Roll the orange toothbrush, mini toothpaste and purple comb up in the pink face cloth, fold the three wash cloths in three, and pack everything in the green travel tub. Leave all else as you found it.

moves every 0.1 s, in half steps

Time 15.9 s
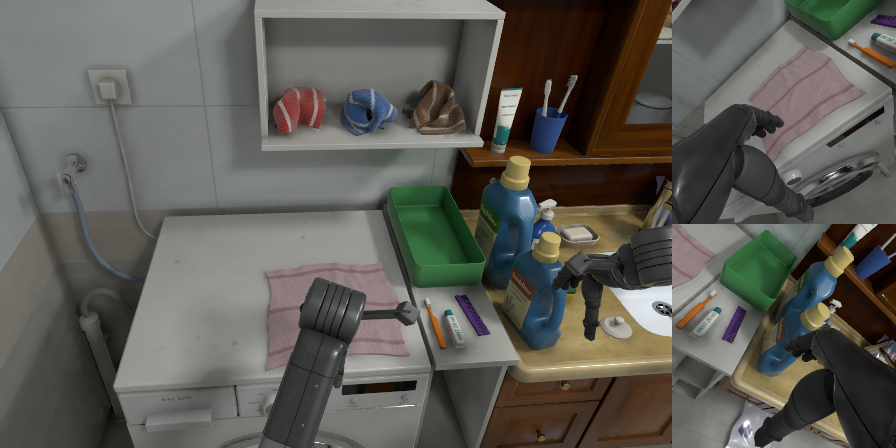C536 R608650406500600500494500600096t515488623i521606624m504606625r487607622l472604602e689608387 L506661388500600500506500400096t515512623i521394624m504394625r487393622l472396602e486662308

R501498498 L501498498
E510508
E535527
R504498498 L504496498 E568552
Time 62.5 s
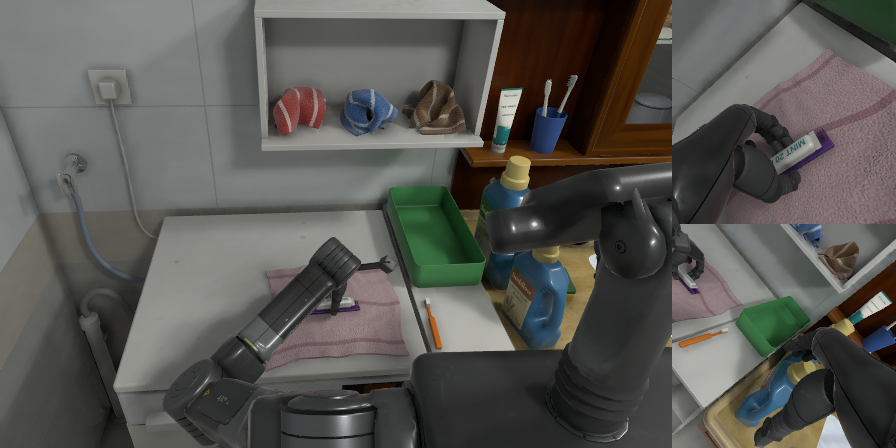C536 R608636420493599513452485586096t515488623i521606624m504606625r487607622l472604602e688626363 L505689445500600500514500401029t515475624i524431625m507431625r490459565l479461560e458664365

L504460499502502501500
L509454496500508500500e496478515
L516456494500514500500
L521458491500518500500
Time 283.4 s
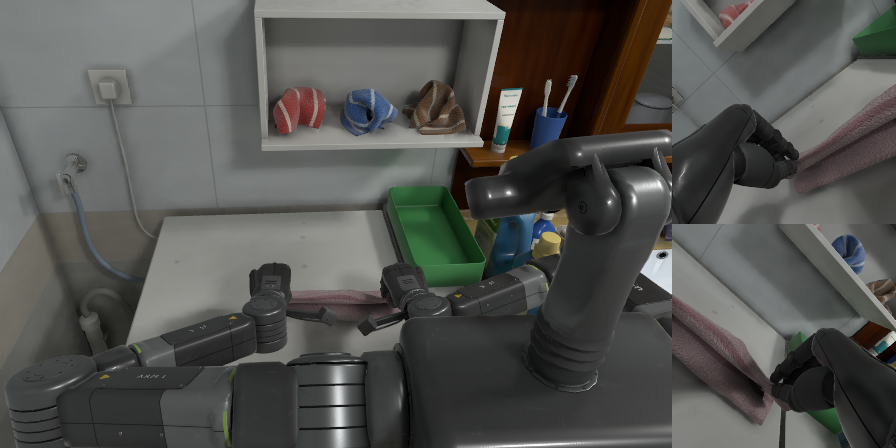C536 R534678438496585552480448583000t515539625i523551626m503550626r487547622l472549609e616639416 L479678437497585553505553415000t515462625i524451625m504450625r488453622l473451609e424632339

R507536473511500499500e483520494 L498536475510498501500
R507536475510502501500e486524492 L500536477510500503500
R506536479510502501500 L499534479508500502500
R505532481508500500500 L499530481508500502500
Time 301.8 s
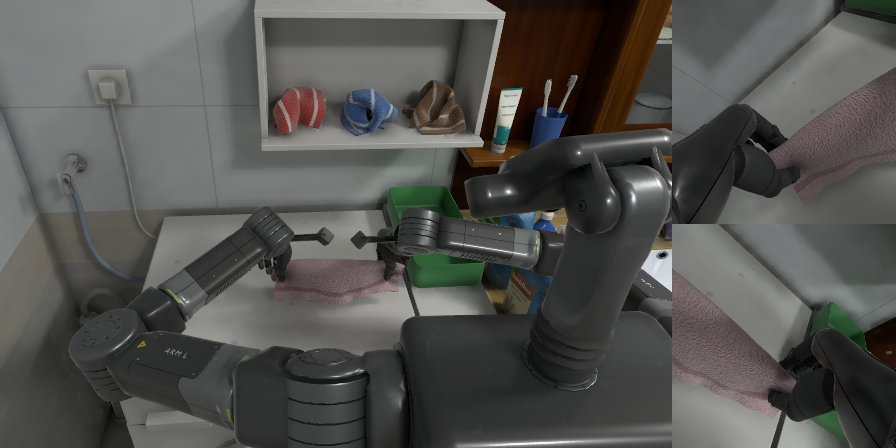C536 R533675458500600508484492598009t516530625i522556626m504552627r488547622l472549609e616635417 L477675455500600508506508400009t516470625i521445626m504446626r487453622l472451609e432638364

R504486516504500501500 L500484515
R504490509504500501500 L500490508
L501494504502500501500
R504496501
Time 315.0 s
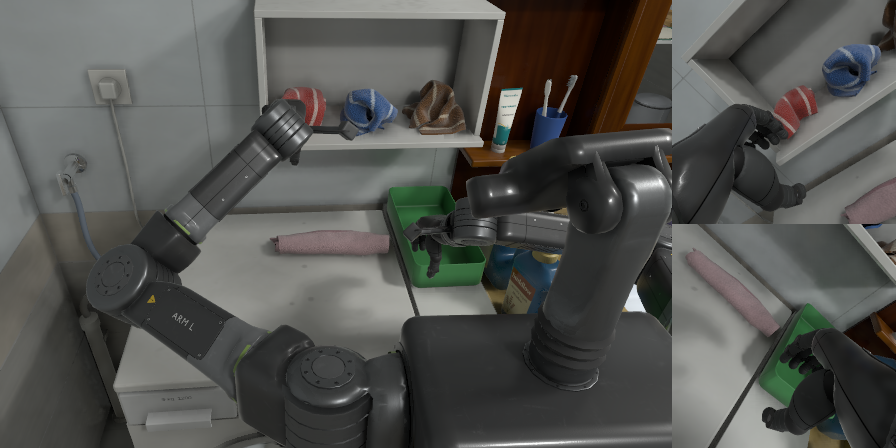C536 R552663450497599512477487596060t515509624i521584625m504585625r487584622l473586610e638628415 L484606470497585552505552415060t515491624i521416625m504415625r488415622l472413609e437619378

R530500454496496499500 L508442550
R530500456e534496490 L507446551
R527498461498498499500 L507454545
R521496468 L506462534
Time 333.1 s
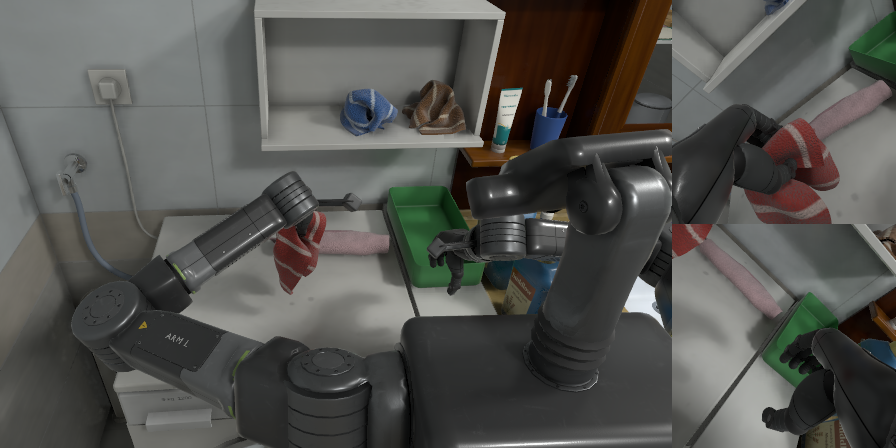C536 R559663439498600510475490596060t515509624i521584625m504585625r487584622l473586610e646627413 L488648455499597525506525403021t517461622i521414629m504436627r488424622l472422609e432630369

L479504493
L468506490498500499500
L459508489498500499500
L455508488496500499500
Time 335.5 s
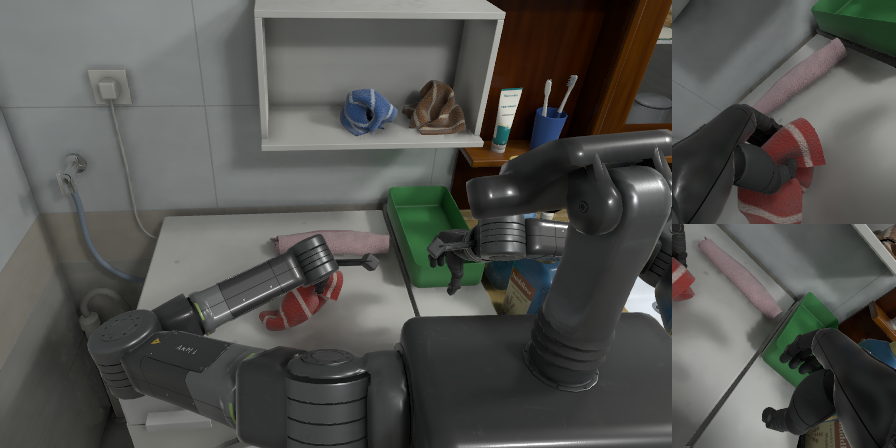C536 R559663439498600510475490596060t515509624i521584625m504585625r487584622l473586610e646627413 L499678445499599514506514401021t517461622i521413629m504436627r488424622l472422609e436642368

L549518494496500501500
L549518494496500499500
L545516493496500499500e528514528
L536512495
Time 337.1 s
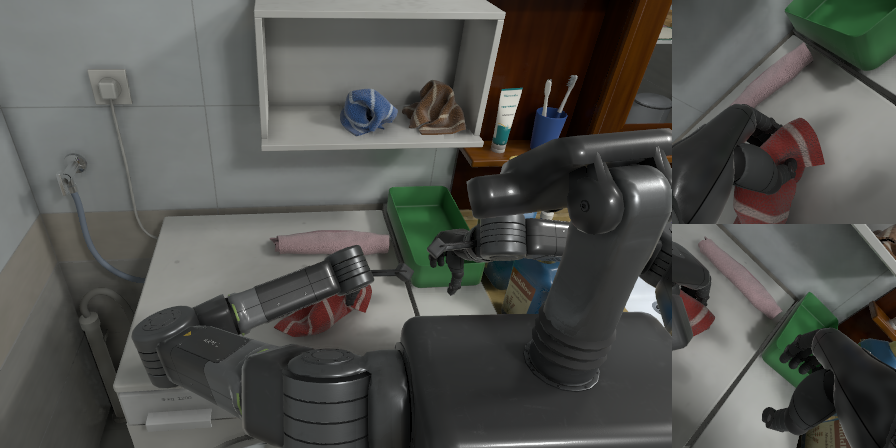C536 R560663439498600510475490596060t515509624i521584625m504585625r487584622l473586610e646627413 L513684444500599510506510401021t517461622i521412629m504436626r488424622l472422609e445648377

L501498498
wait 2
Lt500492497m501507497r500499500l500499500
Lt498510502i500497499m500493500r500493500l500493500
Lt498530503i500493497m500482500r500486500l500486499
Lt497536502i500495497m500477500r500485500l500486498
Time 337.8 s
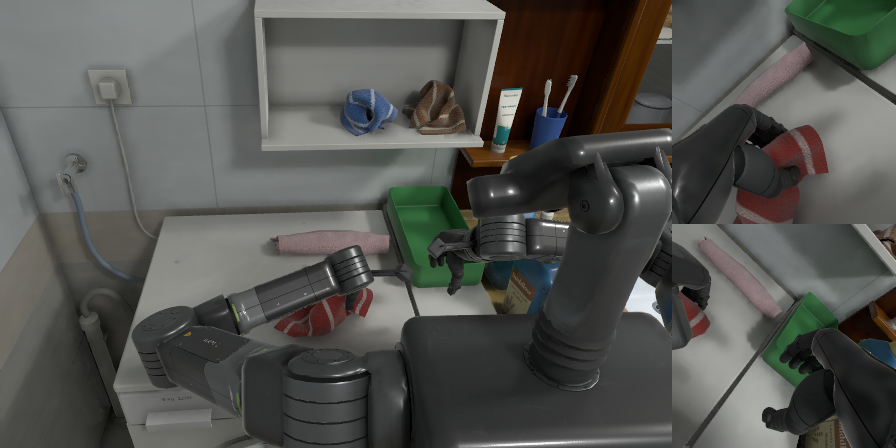C536 R560663439498600510475490596060t515509624i521584625m504585625r487584622l473586610e646627413 L513684444500599510506510401045t516477625i521410628m504425627r488415622l472412609e445648377

Lt498534499m500480499
Lt499516498i500500498m500487498
Lt500505499
Lt500498501
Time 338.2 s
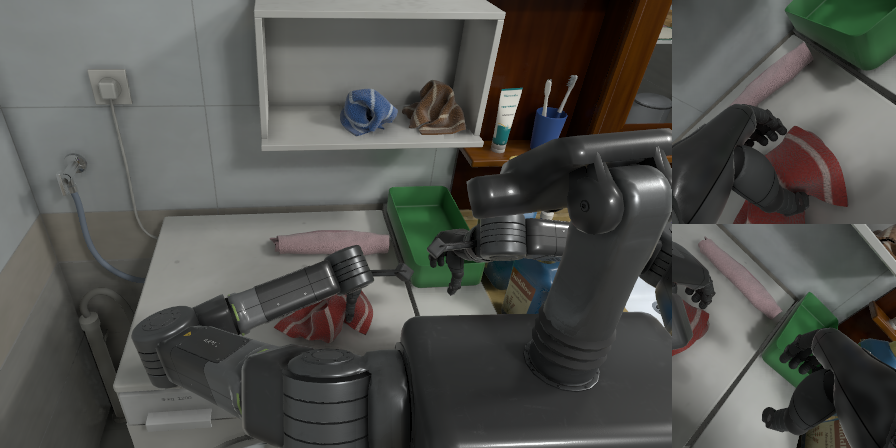C536 R559663439498600510475490596060t515509624i521584625m504585625r487584622l473586610e646627413 L513684444500599510506510401076t515500624i521409625m504408625r488408622l472407607e445648377

L502498499t500498501m500499500
L502500499
L502500499
L504500499
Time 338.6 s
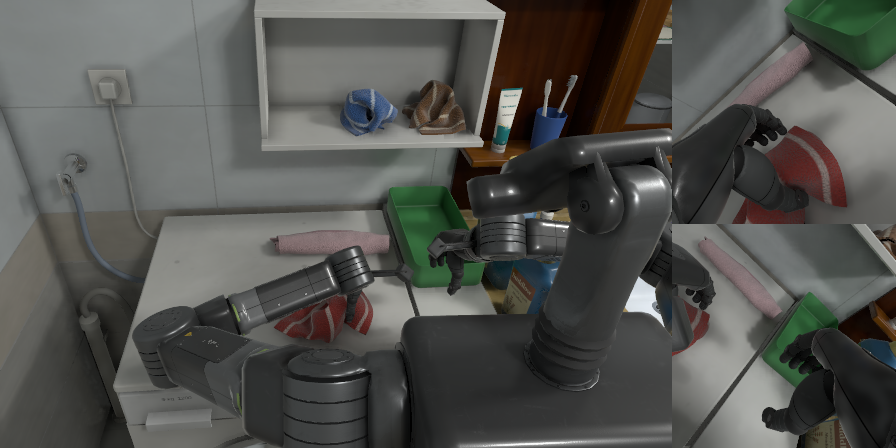C536 R559663439498600510475490596060t515509624i521584625m504585625r487584622l473586610e646627413 L513685444500599510506510401075t515498625i521409625m504408625r488408622l472407607e445649377

L504500499
L505502497
hold
L503500497
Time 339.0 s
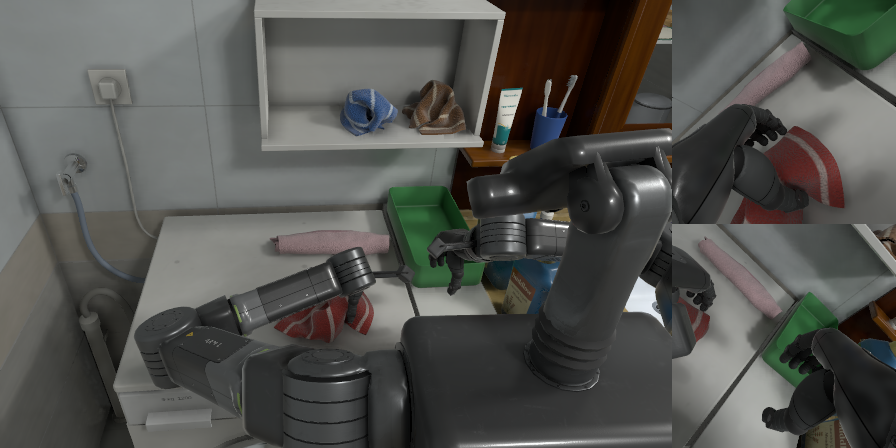C536 R560663439498600510475490596060t515509624i521584625m504585625r487584622l473586610e646627413 L514685444500599510506510401075t515498625i521409625m504408625r488408622l472407607e445649378

L502500499
hold
L502498499
hold
hold
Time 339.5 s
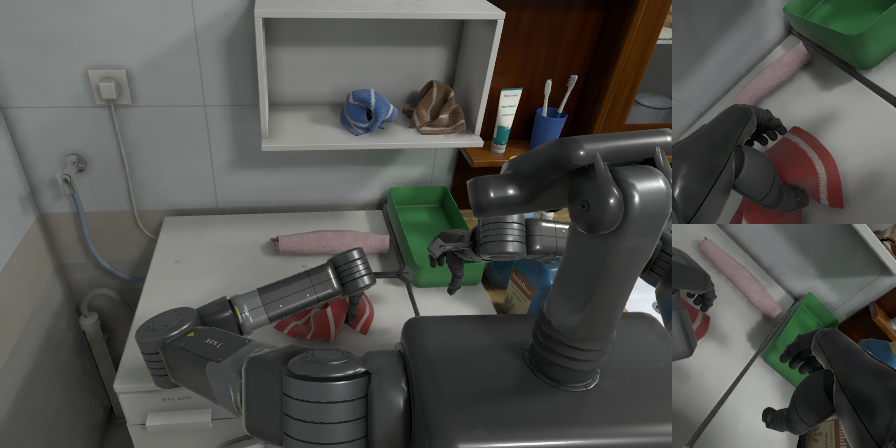C536 R560663439498600510475490596060t515509624i521584625m504585625r487584622l473586610e646627413 L514686444500599510506510401075t515498625i521409625m504408625r488408622l472407607e445649378

L501488498
L499476498
L492458498
L488444499
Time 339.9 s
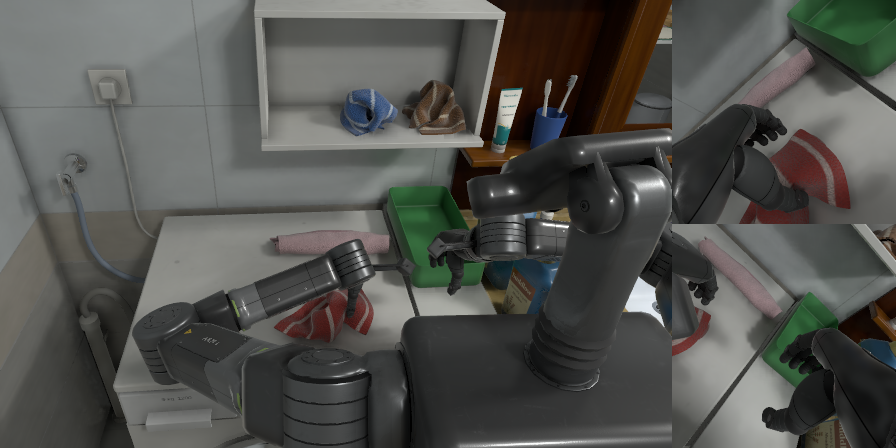C536 R560663439498600510475490596060t515509624i521584625m504585625r487584622l473586610e646627413 L513680444500599510506510401075t515498625i521409625m504408625r488408622l472407607e445647378

L486436498
L482434497
L472446495e479464494
L461462490498500501500
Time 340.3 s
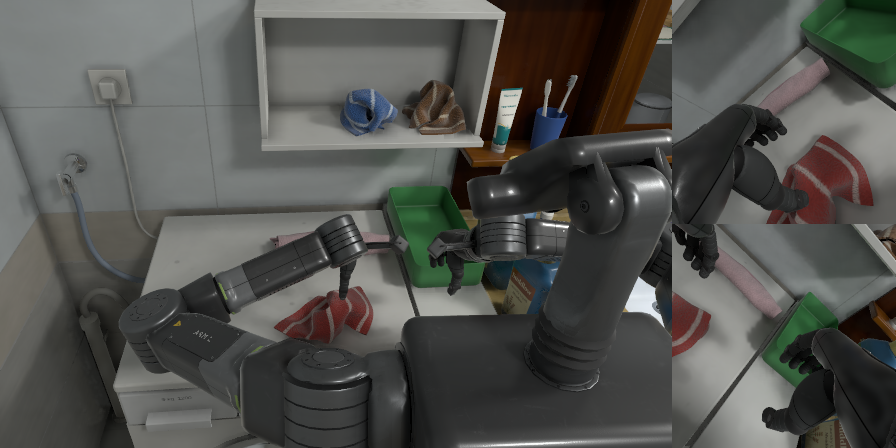C536 R560663439498600510475490596060t515509624i521584625m504585625r487584622l473586610e646627413 L508668443500599510506510401075t515498625i521409625m504408625r488408622l472407607e442641378

L445478488
R501498498 L435488487
L432494484
L434494485
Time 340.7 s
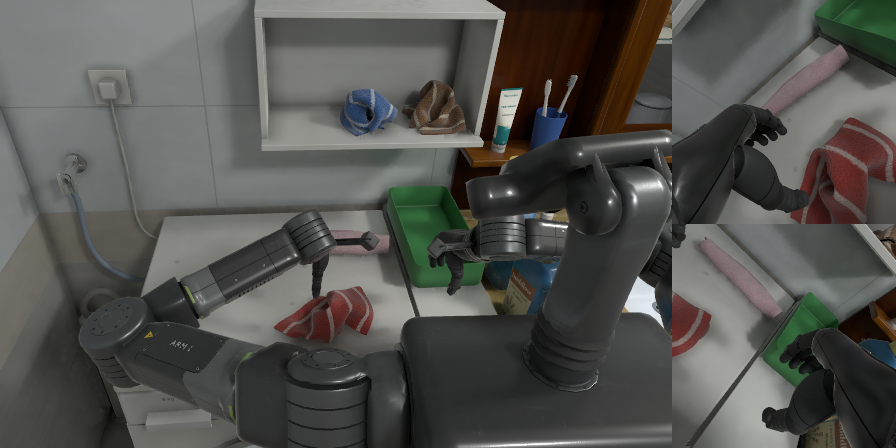C536 R559663439498600510475490596060t515509624i521584625m504585625r487584622l473586610e646628413 L494666440499600509506509401075t515498625i521409625m504408625r488408622l472407607e433636368

L434496485498500499500
L433496487
L433494487
L439494486
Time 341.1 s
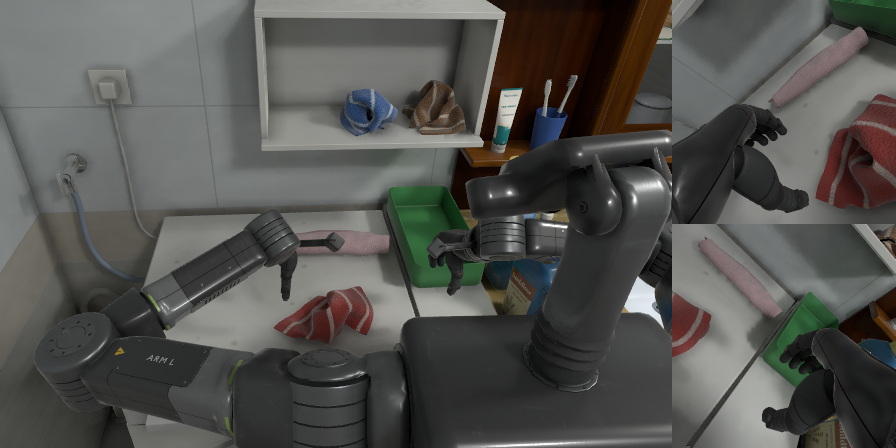C536 R559663439498600510475490596060t515509624i521584625m504585625r487584622l473586610e646628413 L480665438500600509506509401075t515498625i521409625m504408625r488408622l472407607e427631355

L455496490
L473498493
L488498497
hold
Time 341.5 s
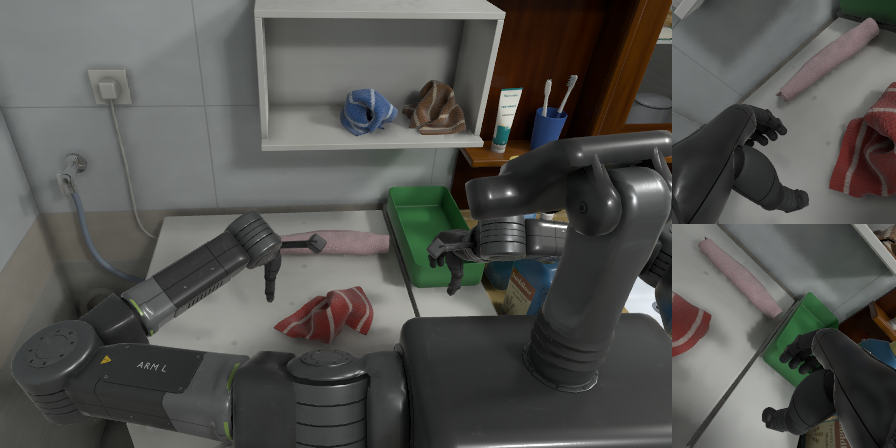C536 R559663439498600510475490596060t515509624i521584625m504585625r487584622l473586610e646628413 L474665437500600508506508401075t515498625i521409625m504408625r488408622l472407607e424628348

L502496499
hold
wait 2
L502500499498502499500t500496500i500507500m500506500r500505500l500511502
L505502497498506499500t500490500i500512500m500511500r500511500l500517502
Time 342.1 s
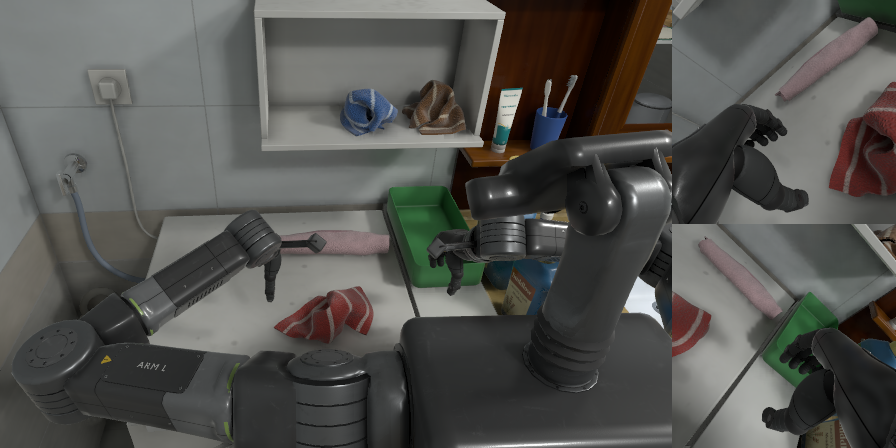C536 R559663439498600510475490596060t515509624i521584625m504585625r487584622l473586610e646628413 L474665436500600508505508400070t515497625i521412625m504410625r488410622l472412609e424628348

L507506496499510502500t500489500i500513500m500512500r500512500l500516501
L508510494499516502500t500490500i500513500m500512500r500512500l500512500
L508514492500520500500t500490500i500512500m500512500r500512500l500510500
L511516490500524500500t500490500i500512500m500512500r500512500l500505500
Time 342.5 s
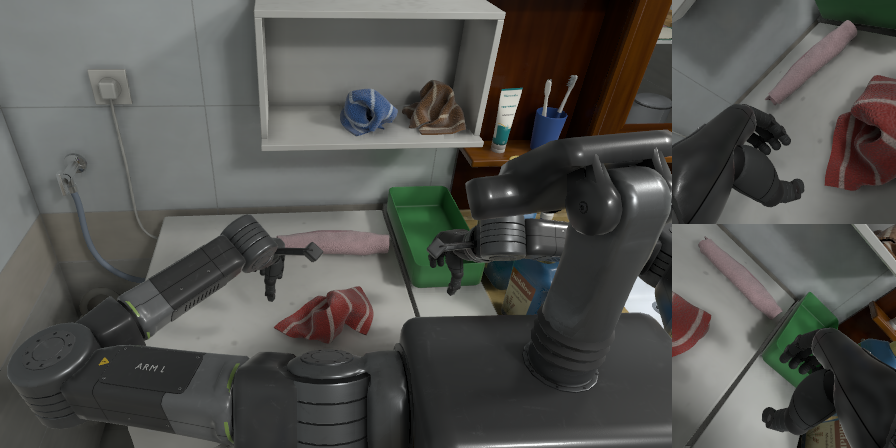C536 R559663439498600510475490596060t515509624i521584625m504585625r487584622l473586610e646628413 L476668435500600507492507401042t515484625i521428625m504426625r488426622l472429609e424627347

L511518490498524499500t500490500i500505500m500511500r500507500l500505500
L510518492498524499500t500490500i500505500m500505500r500505500l500502500
L510518492498524499500t500496500i500502500m500503500r500503500
L511518490499524502500t500495500m500501500r500503500
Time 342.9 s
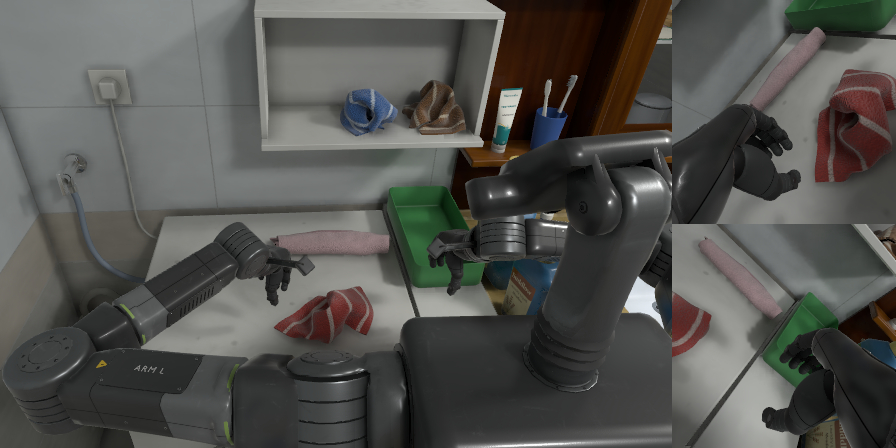C536 R559663439498600510475490596060t515509624i521584625m504585625r487584622l473586610e646628413 L478673434501600506475506403025t515474625i521434625m504434625r488433622l472432609e423627345

L511516490499524502500t501495499i500503500m500503500
L511516490500524500500t500498500i500501500m500501500
L510516492498524499500
L512518493498524499500i500499500
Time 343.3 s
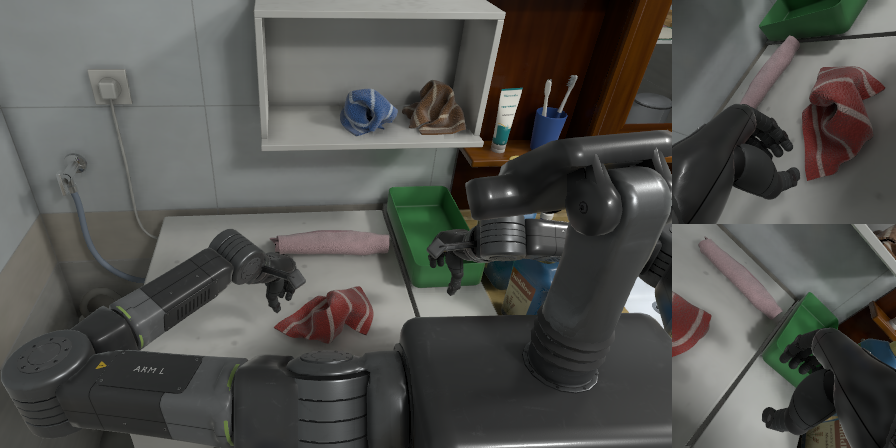C536 R559663439498599510475490596060t515509624i521584625m504585625r487584622l473586610e646628413 L480676432502600505458505409022t515472625i521436625m504435625r488434622l472432609e423627344

L513518491498524499500
L511518490500524500500
L510518492499526502500
L510520494499524502500
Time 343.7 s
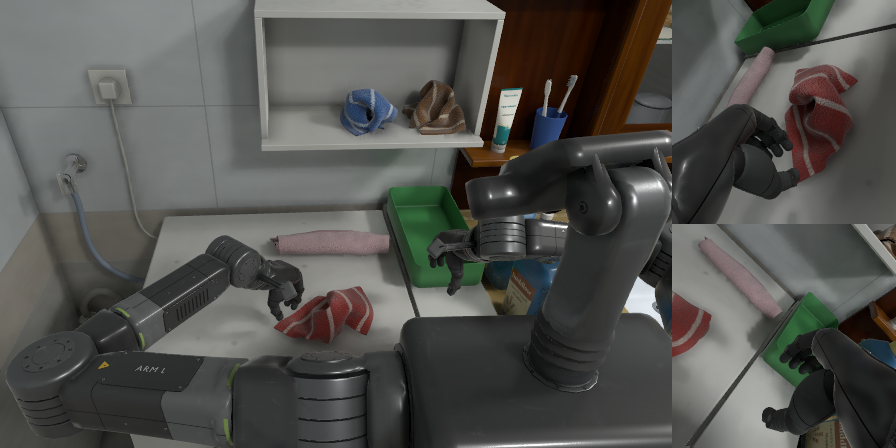C536 R559663439498599510475490596060t515509624i521584625m504585625r487584622l473586610e646628413 L482681431502600504442504419022t515472625i521435625m504435625r488434622l472432609e424628345

L510528494498518499500
L508536494498510499500e502502507
L507538496500504500500e503506505
L507534498e503512503
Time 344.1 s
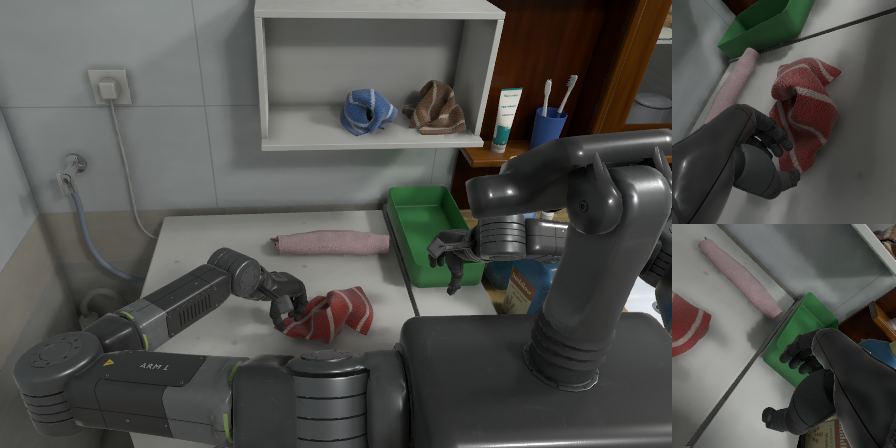C536 R559663439498600510475490596060t515509624i521584625m504585625r487584622l473586610e646627412 L483689430503600503436504423022t515472625i521435625m504435625r488434622l472432609e424630346

L505528497e503512503
L502516499e501504502
L502506499
hold
Li500499500
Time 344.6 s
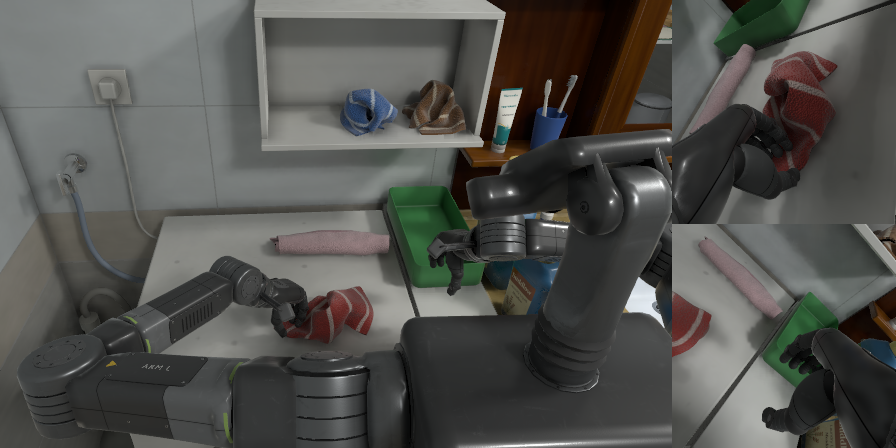C536 R559663439498599510475490596060t515509624i521584625m504585625r487584622l473586610e646627413 L483692430503600503437504423022t515472625i521435625m504435625r488434622l472432609e425631346

hold
Lt500496499i500502500m500502500r500503500l500503500
Lt500494499i500504500m500504500r500505500l500505500
Lt500494500r500505500l500505500
Li500504500m500504500r500505500l500505500
Lt500497500i500504500m500504500r500505500l500505500
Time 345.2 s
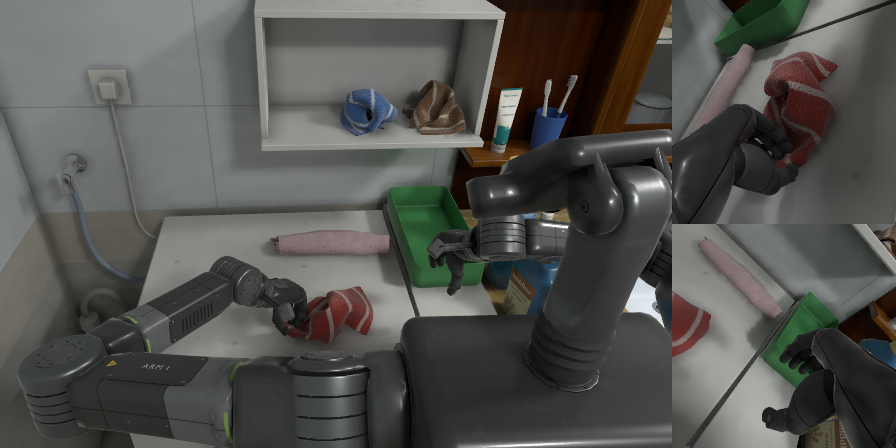C536 R559663439498599510475490596060t515509624i521584625m504585625r487584622l473586610e646627413 L483692430503600504437504423012t515466624i521439625m504440625r488440622l472438609e425631346

Lt500496500i500504500m500504500r500505500l500505500
Lt500495500i500505500m500504501r500506500l500505500
Li500505500m500504501r500506500l500506500
Lt500495500i500506500m500504500r500506500l500506500
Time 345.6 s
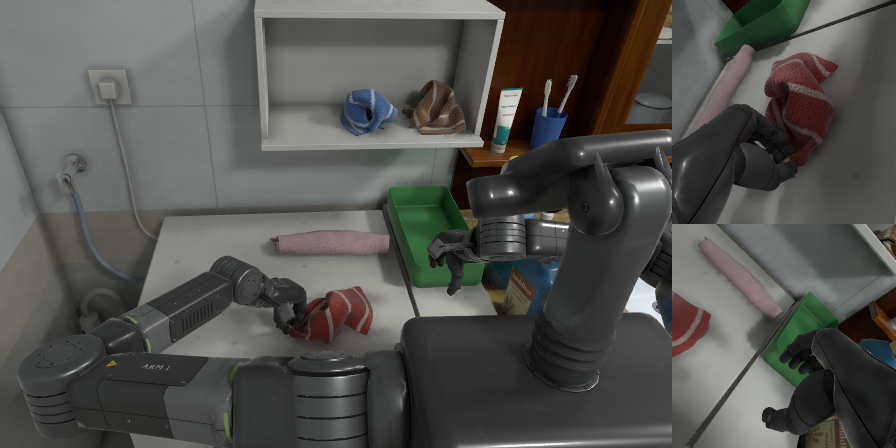C536 R559663439498599510475490596060t515509624i521584625m504585625r487584622l473586610e646627413 L484692430503600504437505423004t515463625i521443626m504444626r488447622l472445609e425631346

Lt500494500i500507500m500505500r500506500l500506500
Lt500493500i500507499m500505500r500505500l500505500
Lt500497499i500503499m500505500
Lm500507499
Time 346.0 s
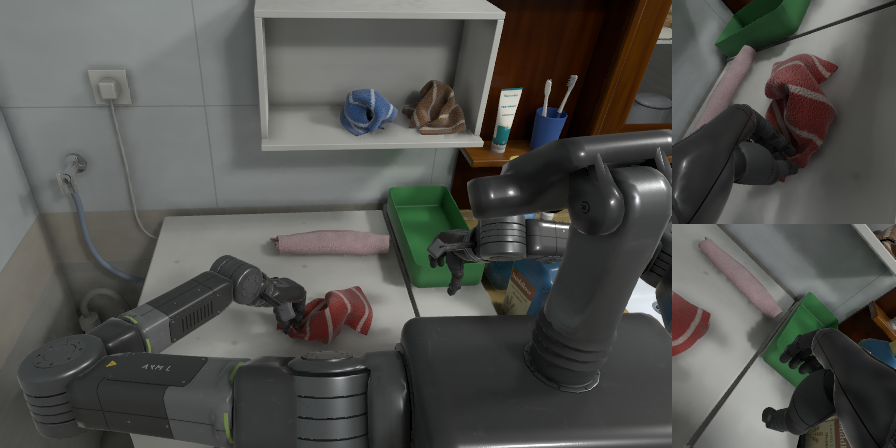C536 R559663439498599510475490596060t515509624i521584625m504585625r487584622l473586610e646627413 L484691430503600504437505423002t515463626i521445627m503448626r487453622l472451609e425631346

Lt501489496i499509497m501503498
Lt502481494i499513496m501504497
Lt503473490i499516494m501505496
Lt503472489i498516494
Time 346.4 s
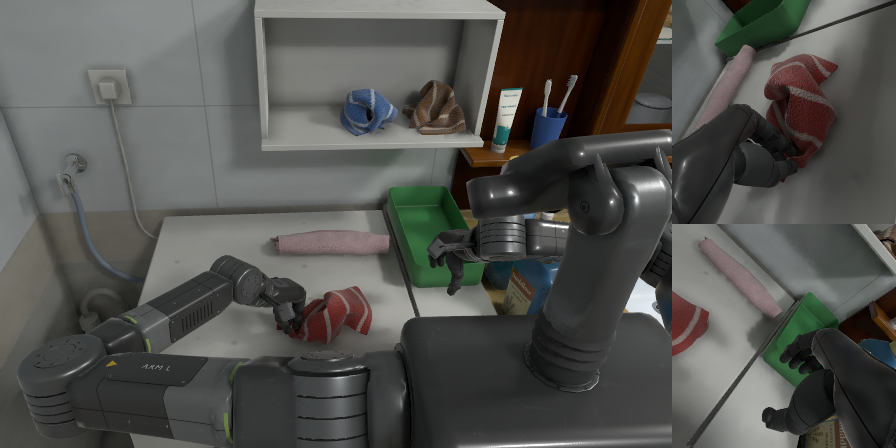C536 R559663439498599510475490596060t515509624i521584625m504585625r487584622l473586610e646627413 L484691430503600504437505423000t515461625i523446627m504448626r488453622l472451609e425631346

Lm500507497
hold
hold
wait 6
R496500499t500507500i500494500m500495500r500494500l500496500 L499502498
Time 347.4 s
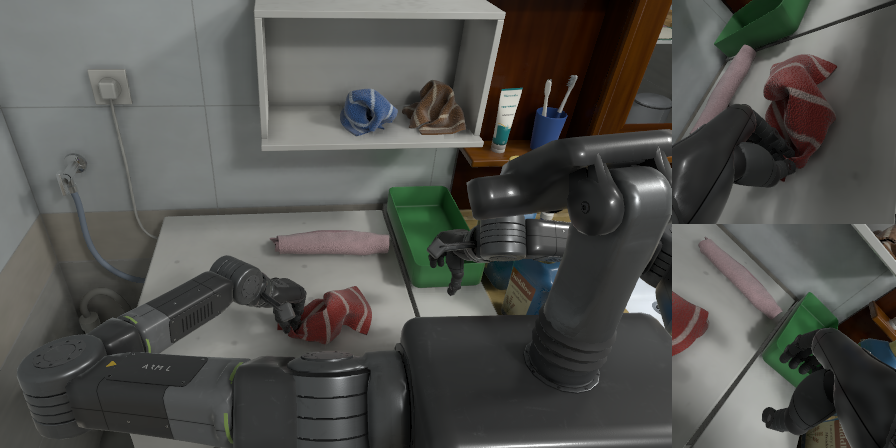C536 R559663439498599510475490596060t515509624i521584625m504584625r487584622l473586610e646627413 L484691430503600504437505423000t513461625i519446627m503448626r488453622l472451609e425631346

R488502497t500512500i500488500m500489500r500489500l500490500 L496500499
R476506496498504499500t500513500i500488500m500488500r500488500l500490500 L492496498499496502500
R466508495498506499500t500511500i500488500m500488500r500487499l500490499 L488492497500494500500
R458510493498508499500t500509500i500496500m500490500r500494499l500490500 L488488497500492500500
